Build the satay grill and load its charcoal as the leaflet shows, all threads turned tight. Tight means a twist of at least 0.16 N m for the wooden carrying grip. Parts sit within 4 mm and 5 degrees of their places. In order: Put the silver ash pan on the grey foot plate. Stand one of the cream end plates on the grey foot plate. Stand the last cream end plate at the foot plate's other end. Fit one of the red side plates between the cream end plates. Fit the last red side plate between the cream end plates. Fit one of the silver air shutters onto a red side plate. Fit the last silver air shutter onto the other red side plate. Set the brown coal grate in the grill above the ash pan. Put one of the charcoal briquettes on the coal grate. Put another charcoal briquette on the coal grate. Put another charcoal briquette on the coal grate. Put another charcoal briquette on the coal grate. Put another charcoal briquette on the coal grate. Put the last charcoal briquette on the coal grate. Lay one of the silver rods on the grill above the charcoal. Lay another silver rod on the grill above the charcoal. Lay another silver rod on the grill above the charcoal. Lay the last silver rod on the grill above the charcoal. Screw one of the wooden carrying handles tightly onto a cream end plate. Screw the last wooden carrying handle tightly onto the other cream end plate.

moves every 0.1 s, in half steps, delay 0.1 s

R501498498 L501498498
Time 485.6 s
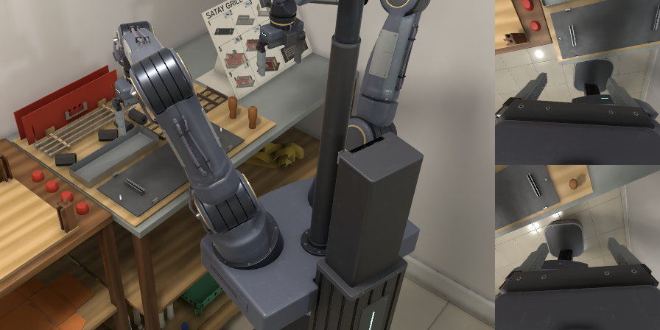C540 R525723623500600500582500557110e589649581 L441726562500600500583500556110e464648489

B500500502
B500499506
B499497512
B498495518
B498494524
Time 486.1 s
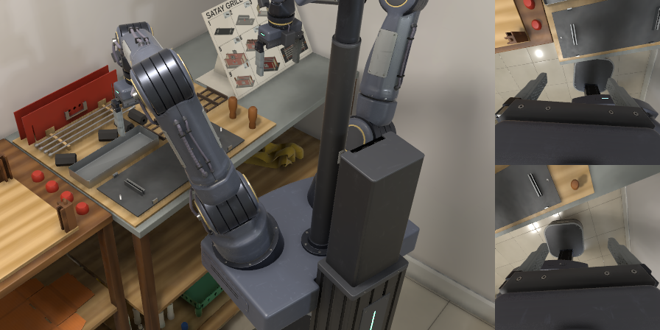C540 R523723623500600500581500559110e588649583 L441726560500600500581500558110e466648487

B498492530
R501500498 B497491536
B497489541
B496488547
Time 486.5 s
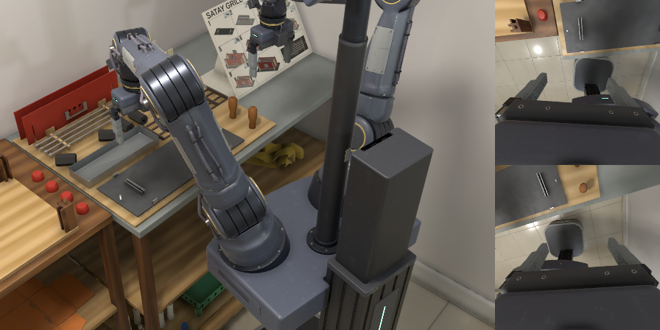C540 R516723622500600500575500566110e584649588 L440726551500600500576500565110e473648481

B496487552
B496486556
B496484561
B495483565
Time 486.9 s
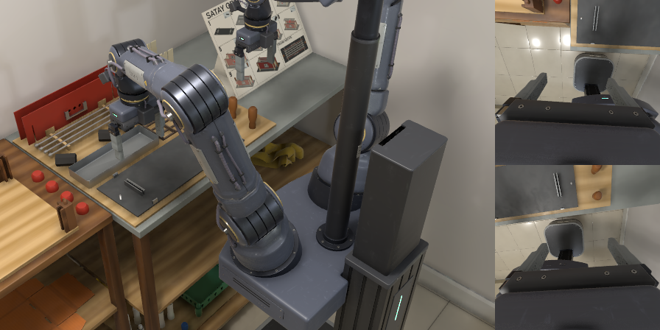C540 R505723619500600500564500577110e577649596 L441726537500600500565500576110e485648472

B495482569
B495481574
B495480577
B495480581
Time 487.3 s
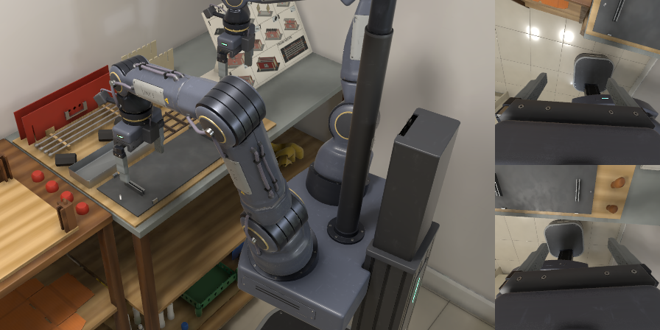C540 R492723612500600500547500588110e567649605 L446726519500600500548500588110e502648464

B495479583
B494478585
B494478585
B494477588
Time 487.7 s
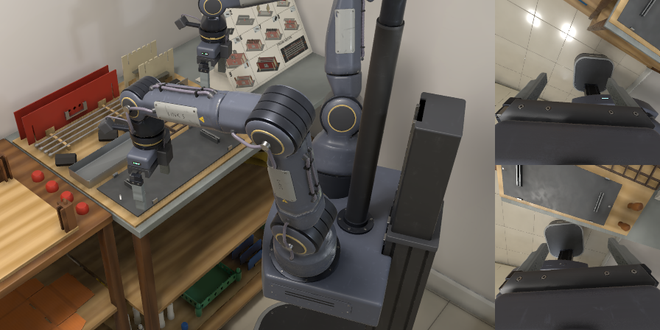C540 R478723601500600500525500597110e552649612 L456726499500600500525500597110e524648460

B494477590
B494477590
B495477589
B495477588
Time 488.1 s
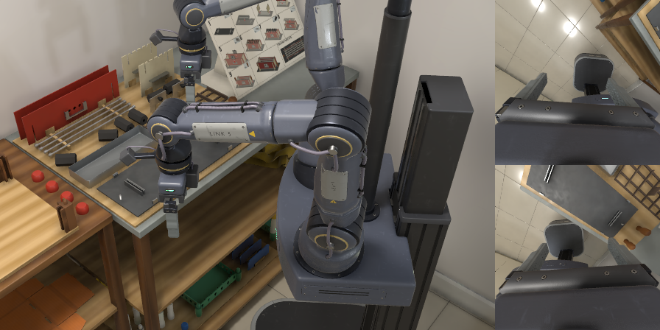C540 R467723585500600500499500600110e535649615 L471726481500600500499500600110e547648461

B494478587
B494478586
B494479584
B495479584
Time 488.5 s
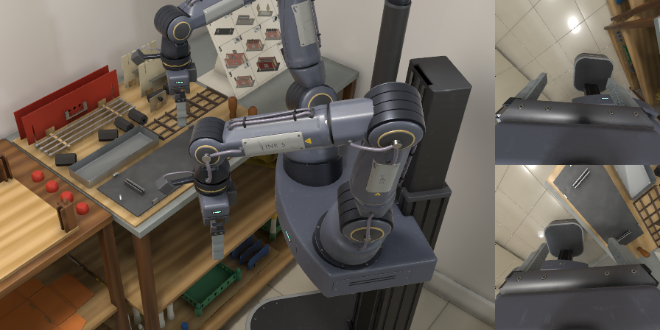C540 R460723567500600500474500596110e519649614 L491726468500600500474500597110e569648467

B495479581
B495480577
B494481575
B495482573
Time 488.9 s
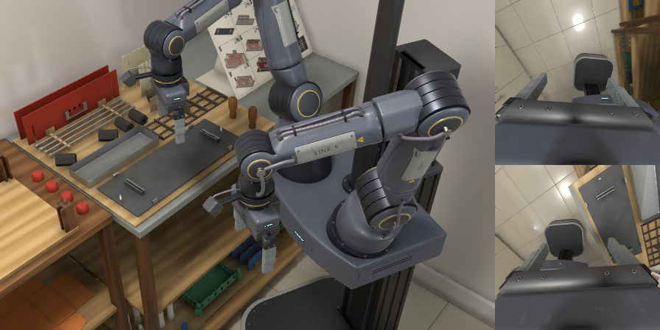C540 R457723550500600500452500588110e504649609 L510726461500600500452500588110e587648478

B495483567
B496483565
B496485557
B496486553
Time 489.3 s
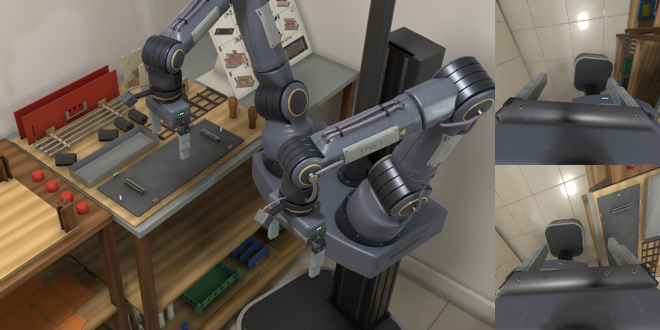C540 R459723536500600500436500577110e494649603 L528726459500600500436500577110e599648490

B496488548
B497489543
B497491538
B497492532
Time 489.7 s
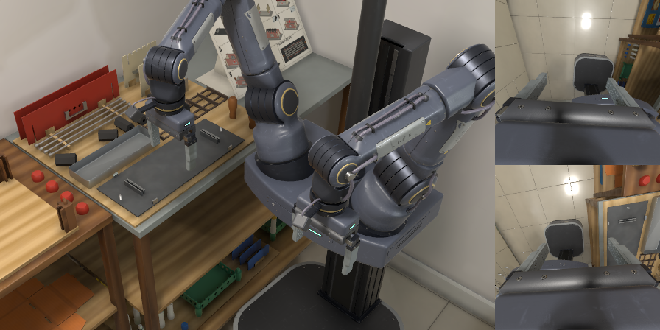C540 R462723526500600500426500567110e487649598 L541726459500600500426500568110e606648499

B498493527
B499495520
B499496514
B499498508
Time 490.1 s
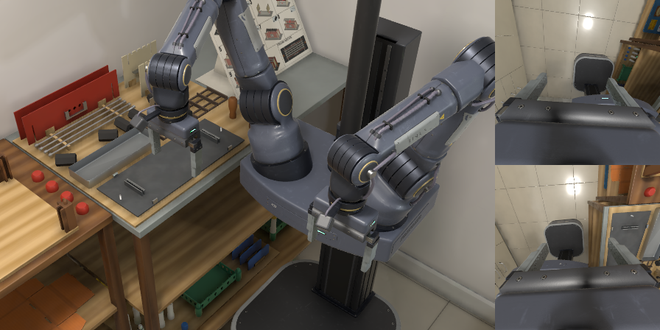C540 R463723521500600500421500562110e484649595 L547726460500600500422500562110e610648504

hold
hold
hold
L501500502
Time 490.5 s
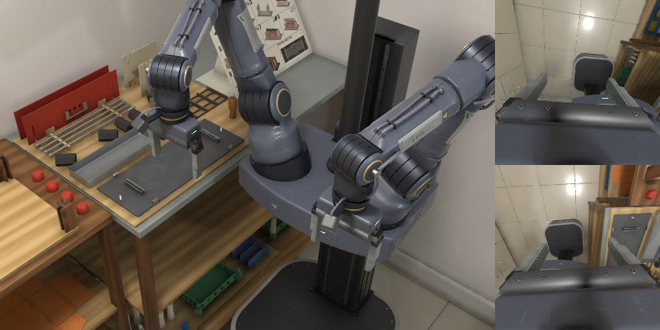C540 R464723520500600500421500561110e484649595 L548726460500600500421500561110e610648505

hold
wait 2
E489500
E467499
E436498
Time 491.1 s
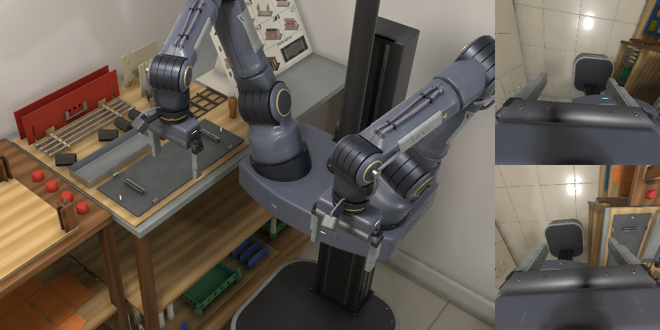C540 R464723520500600500421500561110e484649595 L548726460500600500421500561110e610648504

E403498
E376497
E354497
E342496
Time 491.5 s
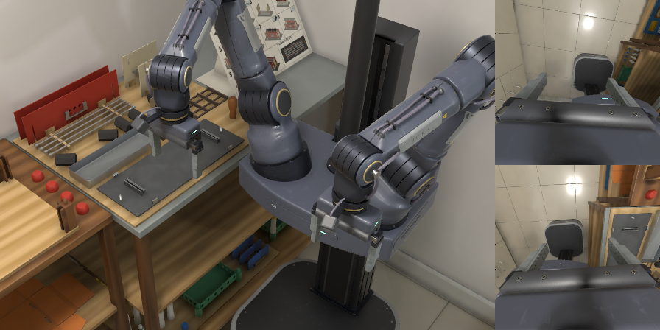C540 R464723520500600500421500561110e484649595 L548726460500600500421500561110e610648504

E340496
E348497
E366497
E392498
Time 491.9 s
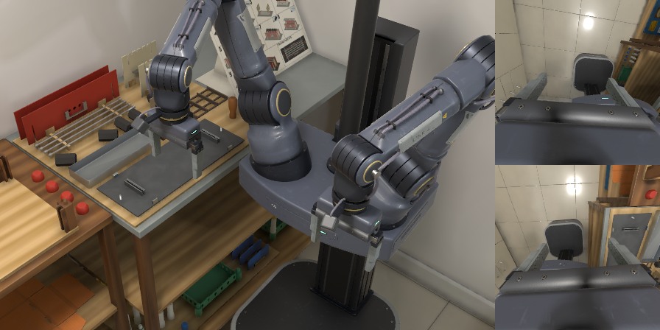C540 R464723520500600500421500561110e484649595 L548726460500600500421500561110e610648504

E424498
hold
hold
hold
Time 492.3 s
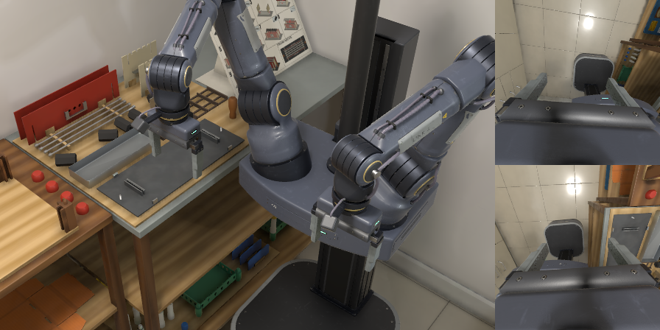C540 R464723520500600500421500561110e484649595 L548726460500600500421500561110e610648504

hold
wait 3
B500499498
B501494490
B502489483
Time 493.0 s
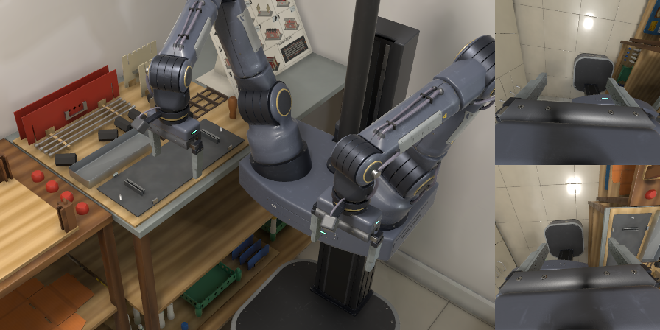C540 R463723521500600500421500561110e484649596 L548726460500600500421500562110e609648504

B502489484
hold
hold
hold
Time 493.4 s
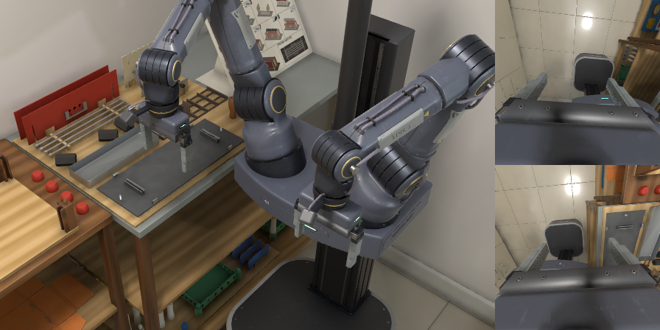C540 R458723527500600500423500564110e482649600 L540726463500600500423500564110e604648505

hold
hold
hold
hold
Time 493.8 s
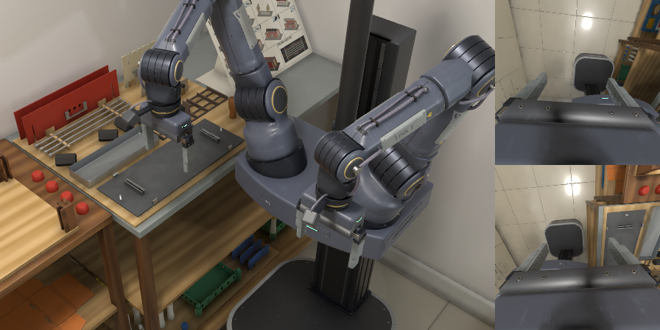C540 R459723526500600500423500564110e482649599 L541726463500600500423500564110e604648504

hold
R490512525500500500489
R478526549
R466538574
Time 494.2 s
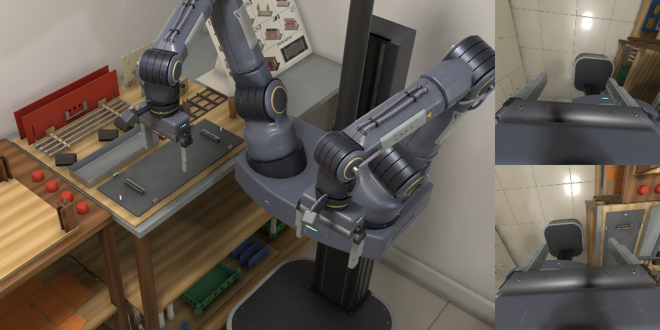C540 R456725531500600500423500564110e483649602 L541726463500600500423500564110e604648504

R460546588
R456550594
R456552594
R458550593
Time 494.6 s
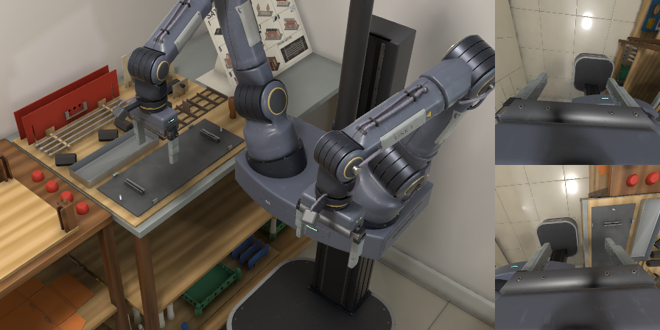C540 R447736549500600500423500564099e488648610 L541726463500600500423500564110e604648504

R457552596
R456550594
R456550594
R455552597
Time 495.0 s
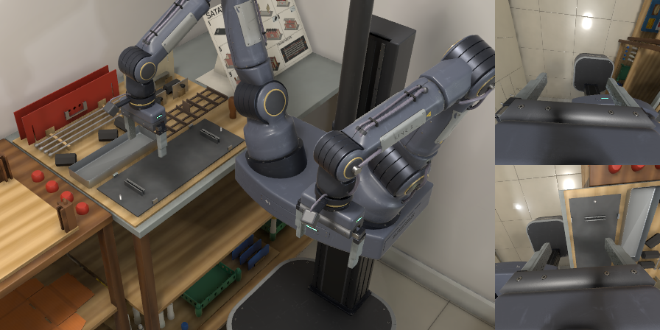C540 R438747569500600500423500564099e490648612 L541726463500600500423500564110e604648504

R458550593
R458550593
R456552594
R456550594
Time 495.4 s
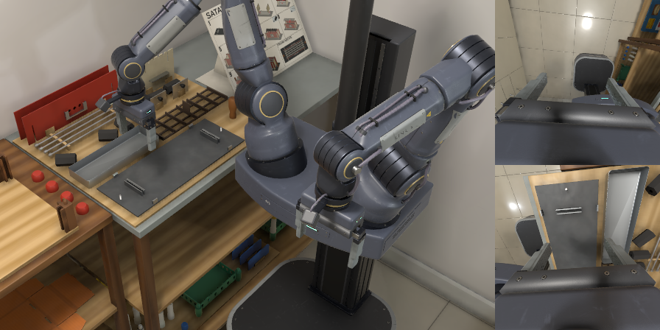C540 R429758588501600500423500564099e485649609 L541726463500600500423500564110e604648504

R456550594
R457550592
R459548586
R467538571
